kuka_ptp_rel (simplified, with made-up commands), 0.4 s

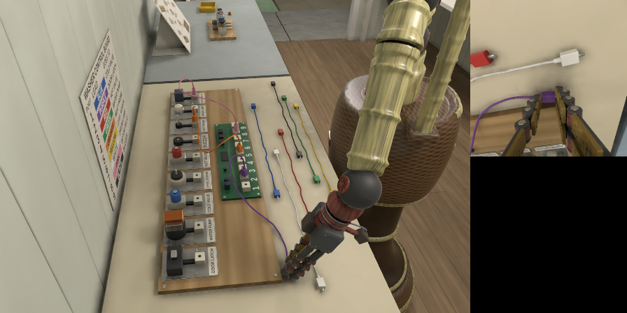R joints -74 23 53 65 -39 37 102, 311 594 29, 40 3 -92, -6 100 0, 24. Torso joints 275. Base. Camera 349 1179 807, 13 -78 -62, -99 -15 -1

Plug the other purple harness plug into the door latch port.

PTP_REL {A1 -0.24, A2 -0.52, A3 0.16, A4 0.37, A5 0.00, A6 0.07, A7 0.23}
GRIP(19.7)
